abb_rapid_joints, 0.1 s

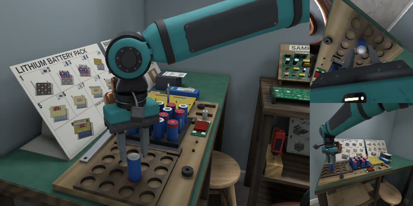R joints -33 -1 107 0 74 70, 545 313 901, 0 0 -100, 61 79 0, 40. Camera 289 711 1217, 42 -83 -38, -90 -45 -1
MoveAbsJ [-32.8,-1.0,107.1,0.1,74.0,70.1], vmax, fine, tool0;
g_MoveTo 39.9;

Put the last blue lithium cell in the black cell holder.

MoveAbsJ [-32.8,-0.8,108.0,0.1,72.7,70.1], vmax, fine, tool0;
